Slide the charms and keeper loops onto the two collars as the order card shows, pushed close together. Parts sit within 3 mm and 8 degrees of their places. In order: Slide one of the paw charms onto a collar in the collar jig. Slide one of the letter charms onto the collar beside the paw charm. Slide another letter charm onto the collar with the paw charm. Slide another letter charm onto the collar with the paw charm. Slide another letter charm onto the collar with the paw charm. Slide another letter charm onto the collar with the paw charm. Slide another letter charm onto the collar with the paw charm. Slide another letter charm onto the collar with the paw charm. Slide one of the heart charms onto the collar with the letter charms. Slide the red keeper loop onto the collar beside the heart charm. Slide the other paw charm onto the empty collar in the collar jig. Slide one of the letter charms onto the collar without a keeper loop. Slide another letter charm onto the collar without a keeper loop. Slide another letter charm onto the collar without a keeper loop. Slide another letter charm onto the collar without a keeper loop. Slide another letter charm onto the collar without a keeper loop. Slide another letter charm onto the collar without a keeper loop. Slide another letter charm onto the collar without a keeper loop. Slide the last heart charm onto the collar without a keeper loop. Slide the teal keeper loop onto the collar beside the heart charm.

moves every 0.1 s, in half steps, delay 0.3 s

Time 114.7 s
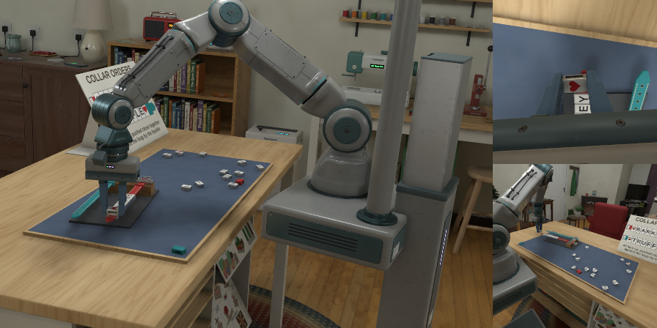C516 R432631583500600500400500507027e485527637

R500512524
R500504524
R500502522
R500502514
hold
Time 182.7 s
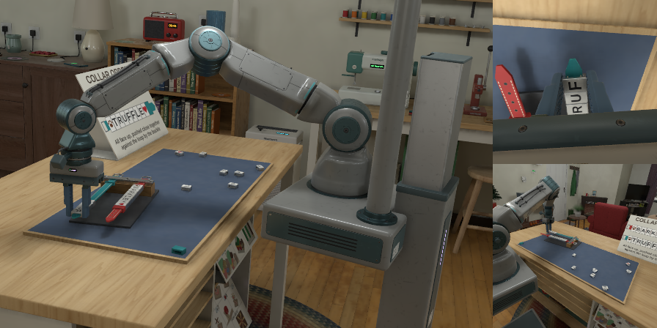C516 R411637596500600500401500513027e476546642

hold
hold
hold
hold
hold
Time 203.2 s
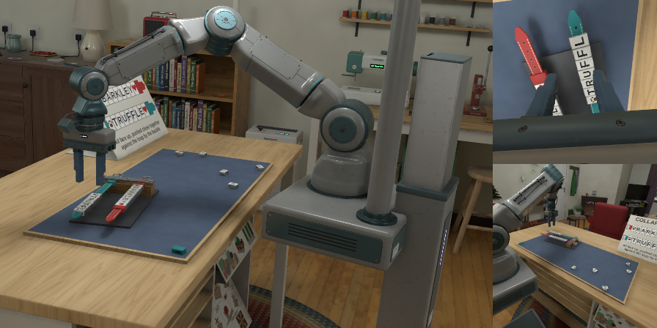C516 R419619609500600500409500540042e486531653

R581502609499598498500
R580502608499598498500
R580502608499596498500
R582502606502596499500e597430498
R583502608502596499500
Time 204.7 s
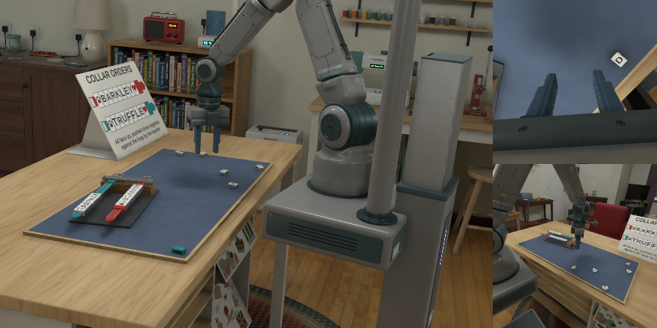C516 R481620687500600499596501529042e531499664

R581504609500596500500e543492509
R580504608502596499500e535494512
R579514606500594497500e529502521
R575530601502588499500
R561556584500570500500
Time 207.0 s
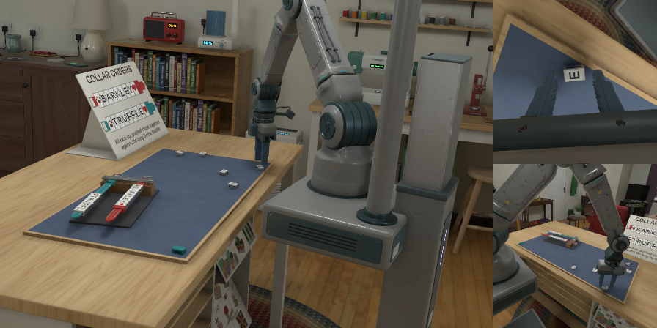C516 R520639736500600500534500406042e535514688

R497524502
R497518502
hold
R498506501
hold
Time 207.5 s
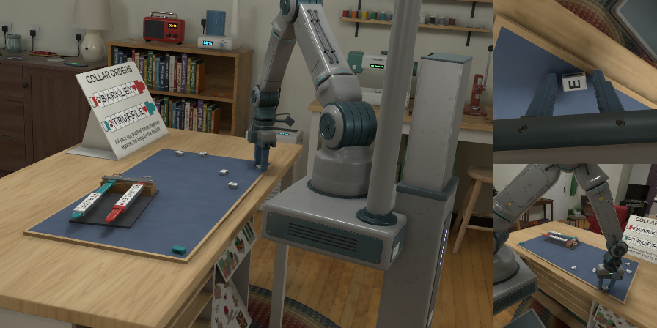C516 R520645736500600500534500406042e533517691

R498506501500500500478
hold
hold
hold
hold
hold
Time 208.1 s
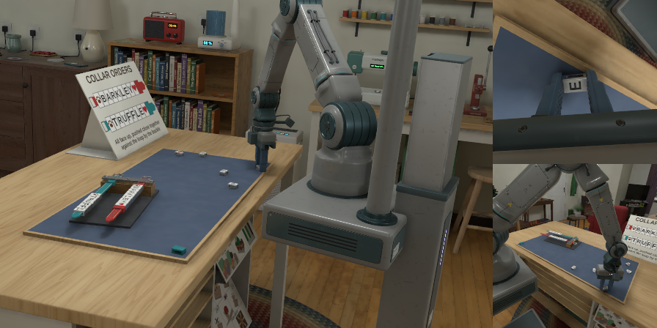C516 R520646736500600500534500406027e533517692

R495470496500498500490
R489436484500494500500
R467422457500480500500
R448440426499462498500
R429464406499438498500e520444427
R421482394497420500500
R419496391497410500500
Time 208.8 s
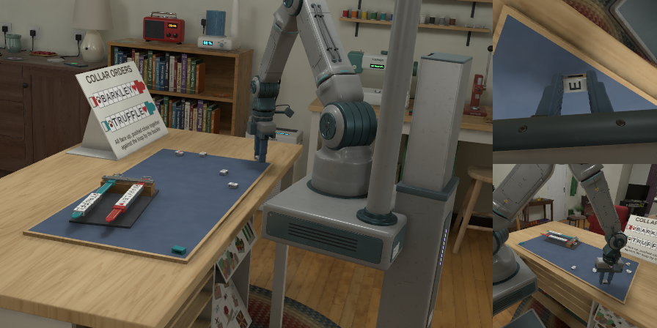C516 R516634730500600501543501410027e534508681

R418502389497406500500
R417502388498404501500
R418502386498404501500
R419504388500404500500
R418504389500406500500e496484463
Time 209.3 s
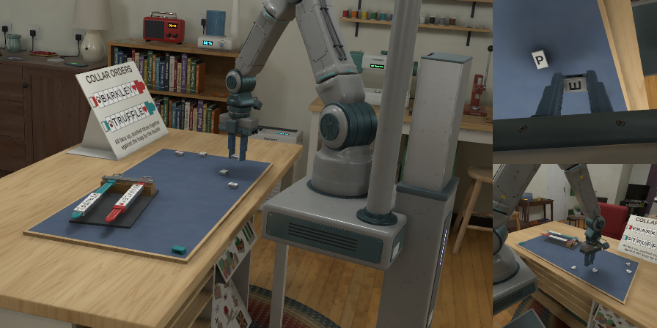C516 R498630706501600500588500453027e532503672

R418502389497406500500
R418502389497406500500
R417504388497404500500
R415504386500404500500
R417504388500404500500
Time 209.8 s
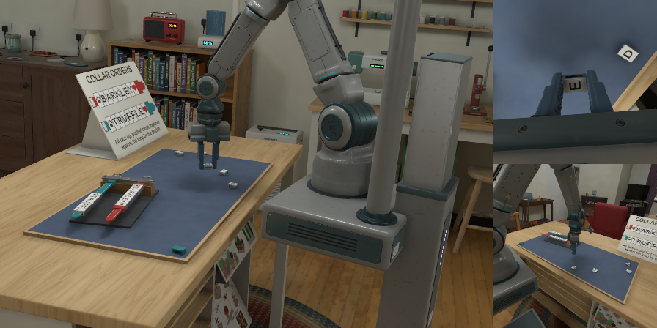C516 R476630675500600500590500543027e522504665

R417502388498406501500
R417502388497406500500e466516480
R417502388499406498500e462522480
R417504388500404500500e456526475
R417504385498404501500e452528470
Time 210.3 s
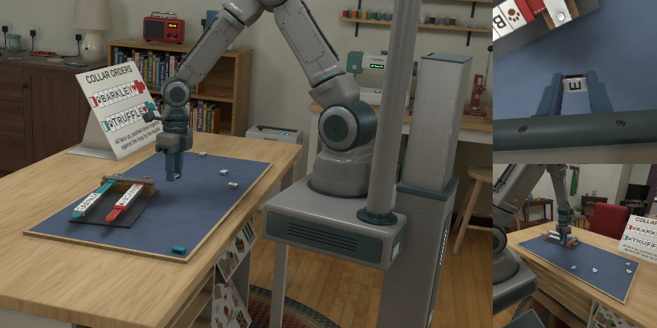C516 R456630646500600500529500596027e509510661

R417504385498404501500e450534467
R417502388500404500500e448542461
R415502386500404500500
R417502385500406500500
R417504385498410501500
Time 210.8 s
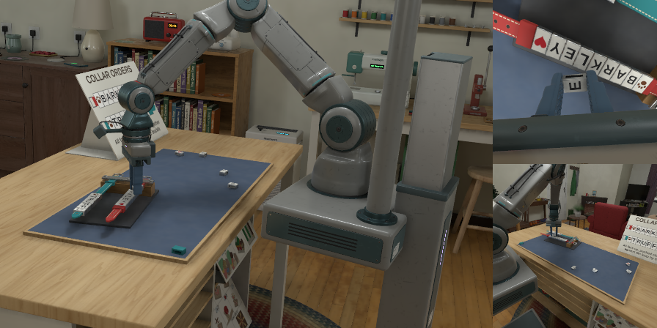C516 R436630617500600500448500585027e491525656

R419506388498418501500
R427518400500438500500
R440530418500462500500
R463538458500482500500
R482534495500492503500
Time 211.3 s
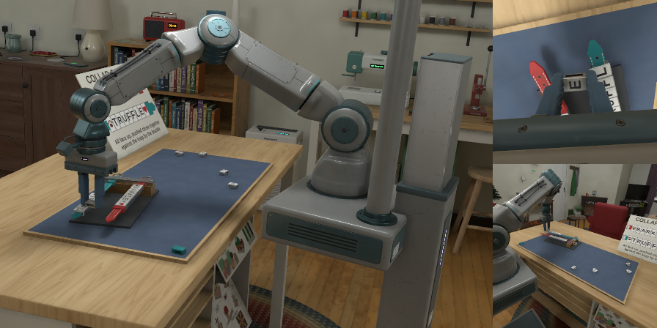C516 R416630589501600500403501525027e476545639

R497522519e507480520
R500510524
R500504522
R498502521
R498502514
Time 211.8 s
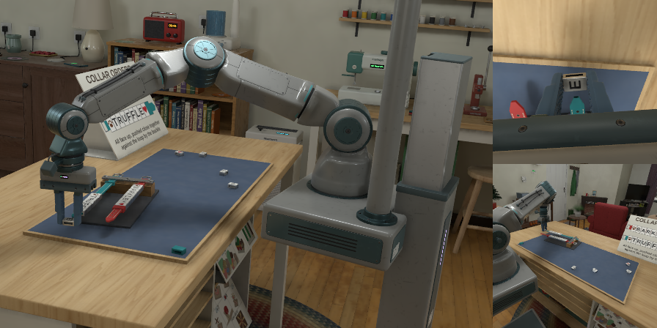C516 R410637583500600500401500512027e473552635

R498502514
hold
R499502513
R498502514
R497502510
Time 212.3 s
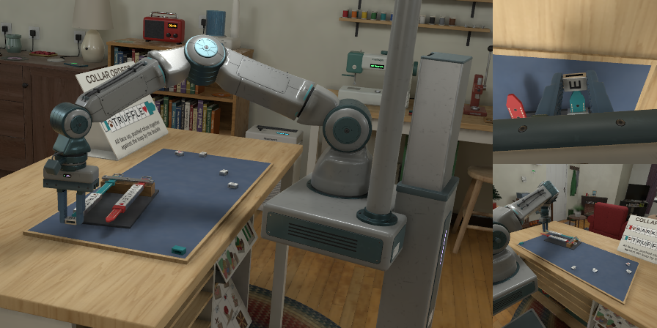C516 R410637585499600499401499512027e473551638

R497502502503502498500
R495502496
R494502492
R495502489
hold
R498502494
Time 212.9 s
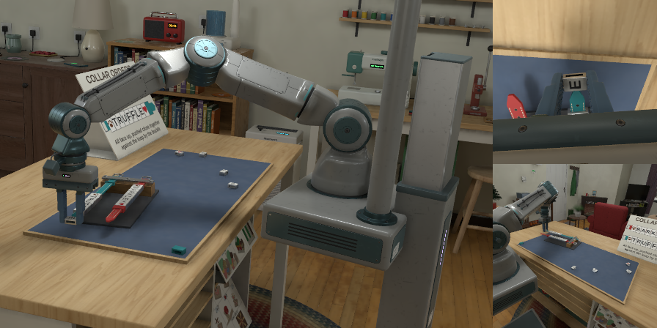C516 R410637585500600500401500513027e473551637

hold
hold
hold
hold
R493504500
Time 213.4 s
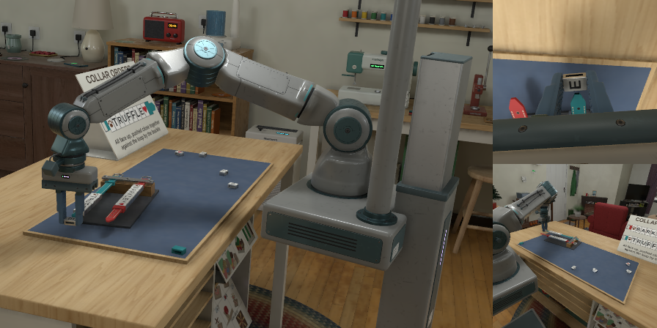C516 R410637583500600500401500513027e473552636

hold
R494502502
hold
hold
hold
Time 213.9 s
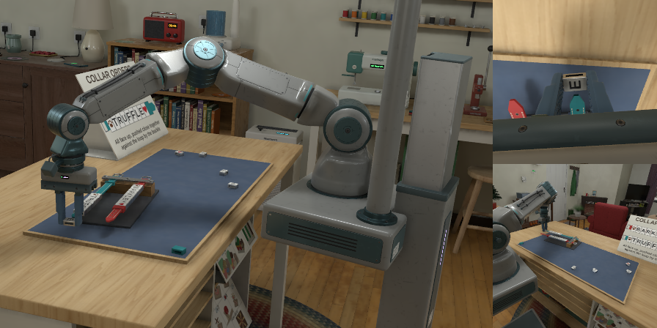C516 R410637583500600500401500513027e473552635

R496504501
R495504503
R496502508
R495502511
R496502512
R498502511
R497504502
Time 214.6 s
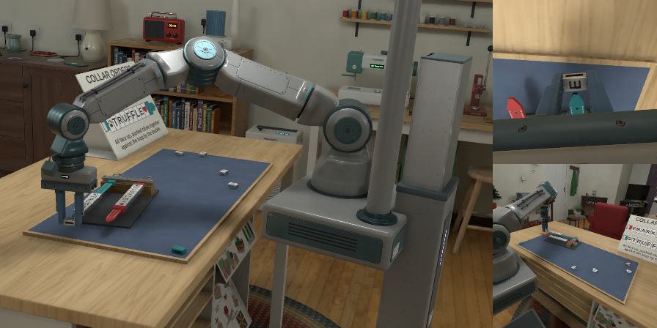C516 R410637584500600500401500513027e473552636

hold
hold
R496502501
hold
hold
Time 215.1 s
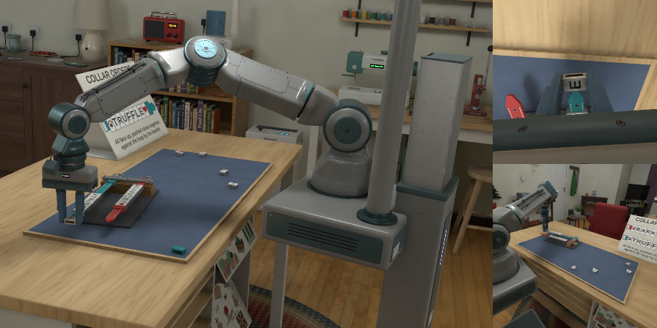C516 R410637585500600500401500512027e473552636

R495502496
R494502492
R494502487
R495502489
R495502493
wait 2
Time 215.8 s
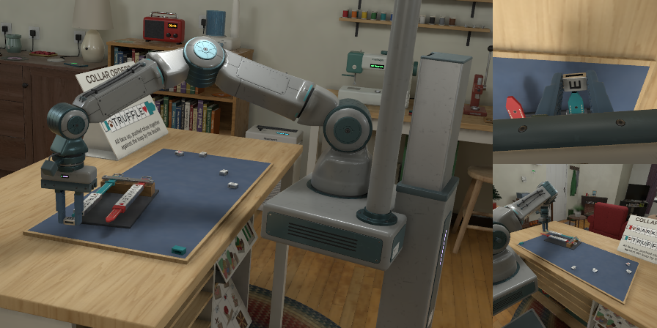C516 R409637584500600500401500513027e473552635

hold
hold
R497502500
R498502497
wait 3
R496502501
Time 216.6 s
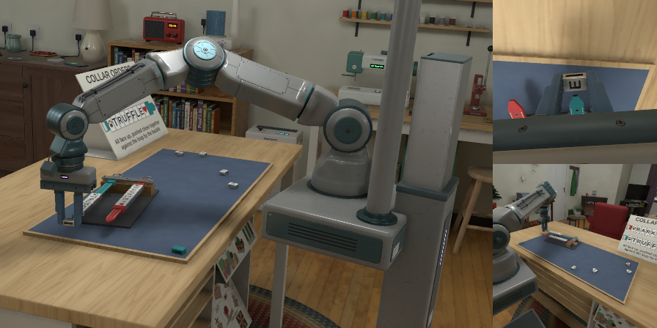C516 R410637583500600500401500513027e472552635

R495500503
R496500505
R497498507
R497500507
R497500510
R498502511
R498502511
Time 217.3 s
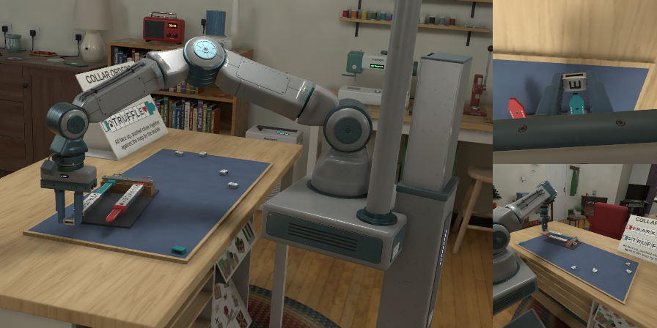C516 R410636584500600500401500513027e473551635

R498502511
R498502511
R498502511
R498502511
R496502512
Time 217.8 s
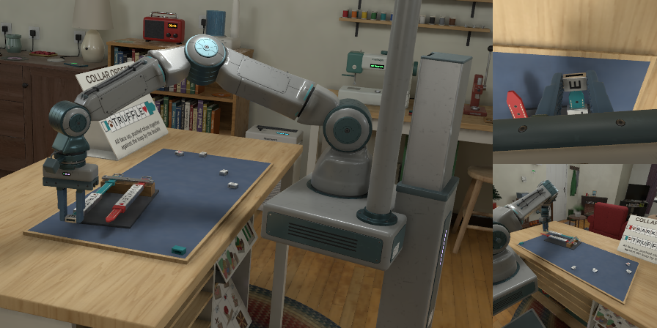C516 R410636586500600500401500513027e473550638

R496502512
R497502510
R497502507
R497502502
hold
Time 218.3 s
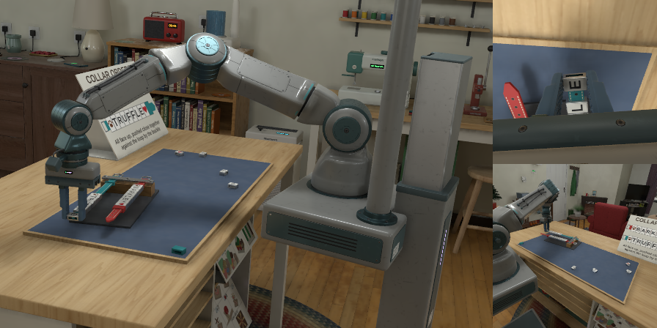C516 R410636589500600500401500513027e474550639

hold
R498504526
R501506550
R502504552
R500504532499500498511
R498504511
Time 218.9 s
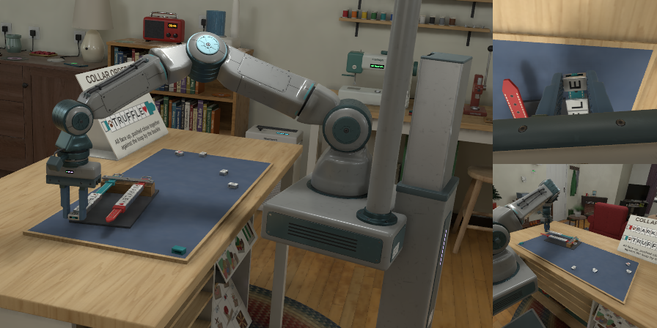C516 R411636591500600500401500512027e474549641

hold
hold
R496502501
hold
hold
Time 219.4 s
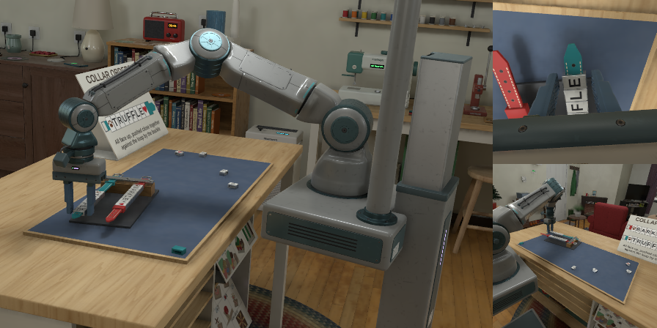C516 R412637598500600500401500513038e476548646

hold
R496462505
R498426514e533436516
R501424533498502501500e538432530
R509460555500504500504e539442541
R516488589500508500500
R523498613500510500500
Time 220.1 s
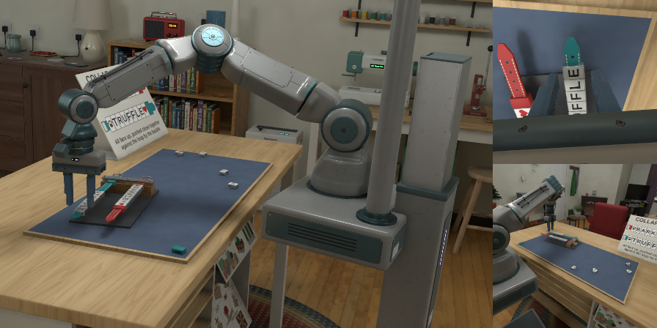C516 R412627600500600500401500512038e479542649

R528502631499514498500
R530502633499516498500
R528502634500516500500e568454572
R530502633500514500500
R530504633499514498500
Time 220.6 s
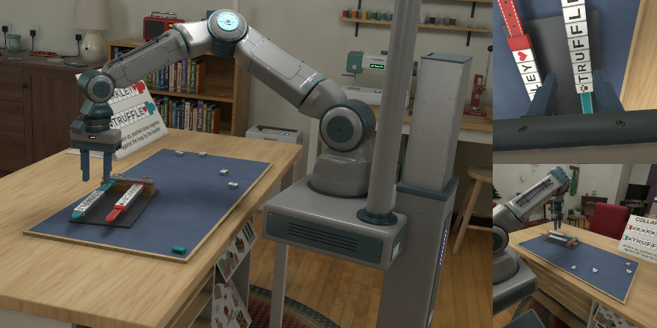C516 R418624626500600500402500521042e489534666

R528502631500516497500
R527504633502516499500
R527502633500516500500e571470553
R528502634500516500500e571476553
R528502634500516500500
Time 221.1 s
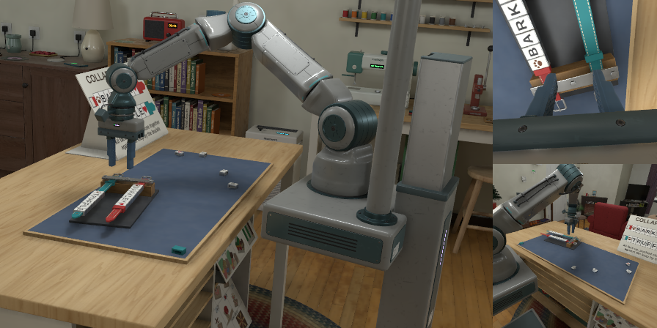C516 R426624656500600500405500533042e499532679

R527504633500514500500
R528504634500514500500
R529502636500516500500
R528502634500516500500e558494538
R527502633500516500500e554500535
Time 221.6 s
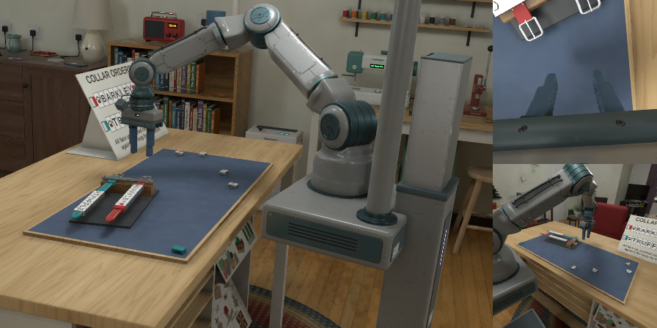C516 R435624692500600500411500546042e513534694

R528504634502516499500e548504534
R526502635502516499500
R526504635500514500500
R526508635500514500500
R525516634501514502500
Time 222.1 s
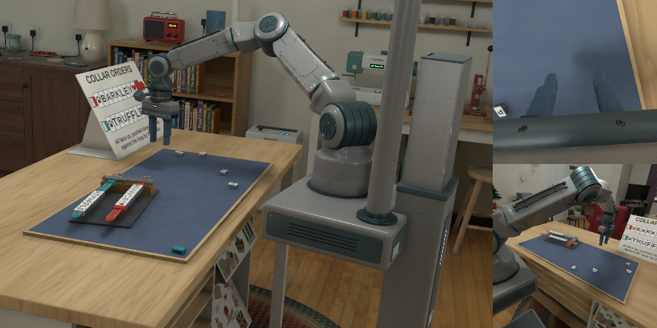C516 R443624726500600500419500558042e519541703

R519534621503512500500
R513556603503510500500
R503570571
R498568543500502500500
R492546520
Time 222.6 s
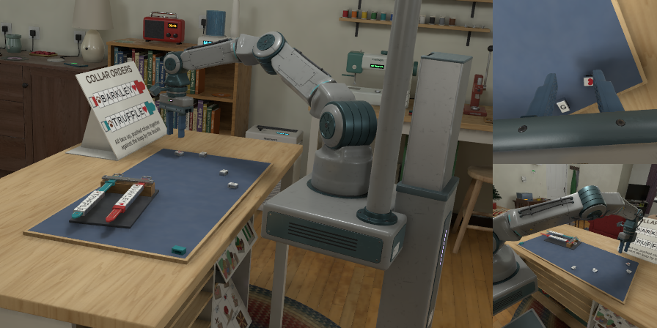C516 R451627755500600500426500567042e518554708

R491520511
hold
hold
hold
hold
